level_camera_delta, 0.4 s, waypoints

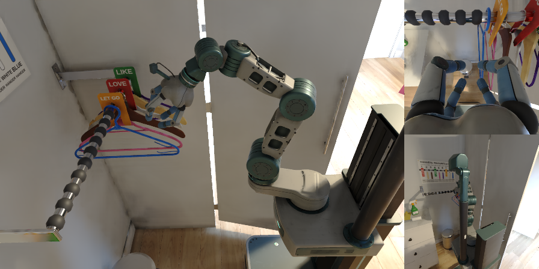R -181 487 696, -67 74 2, 55 48 69, 43, tips 0 -31 157, 31 0 157, 0 31 157, -31 0 157. Base. Camera 1767, -5 64 77, 100 8 0

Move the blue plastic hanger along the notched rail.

R511606548499498477501t500500500i500500500m500500500r500500500 B500500500
